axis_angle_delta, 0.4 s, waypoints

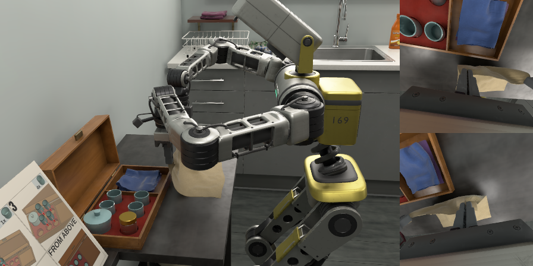R 433 -55 904, 0 9 -100, -5 -99 -9, 3. L 434 115 904, 0 -9 -100, -5 -99 9, 1. Base. Camera 178 1212 1452, 13 -91 -38, -99 -13 -3

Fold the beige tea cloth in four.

right position: -1.1 -0.3 -0.1; rotation: -0.59 -0.54 0.60 0.8; gripper: 0.5
left position: -1.3 -0.3 0.0; rotation: 0.37 -0.60 0.71 1.4; gripper: 0.0
base: 0.0 0.0 0.0
